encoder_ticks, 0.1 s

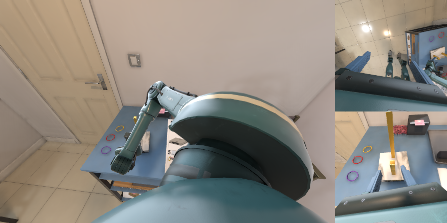R joints 76 36 -125 113 -153 103 142, 420 -287 114, 50 -64 -58, -74 -66 9, 52. L joints 110 32 -80 68 99 -115 40, 527 218 500, 0 0 -100, 0 -100 0, 110. Torso joints 486. Base. Head -59 40. Camera 73 -73 644, 39 -66 -64, -86 -51 0
2914,2461,623,3334,309,3218,3658,52,3302,2409,1134,2820,3177,740,2500,110,486,0,0,2048,1374,2498

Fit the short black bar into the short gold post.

2993,2543,617,3386,342,3121,3523,52,3302,2409,1134,2820,3177,740,2500,110,486,0,0,2048,1376,2498
